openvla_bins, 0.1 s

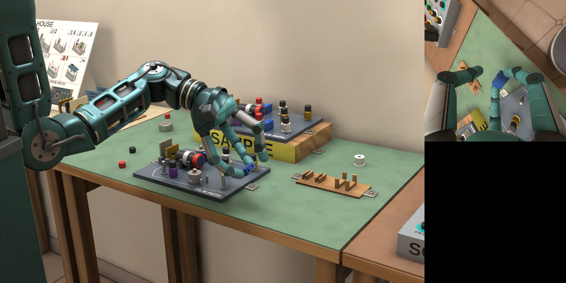R 68 41 1016, 57 82 4, -68 44 58, 42, tips 0 -34 152, 23 13 153, -24 14 153. Base. Camera 480, -6 -94 -35

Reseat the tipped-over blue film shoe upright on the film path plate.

134 134 124 122 132 116 47 128 128 128 128 128 128 128 128 128 128 128 128
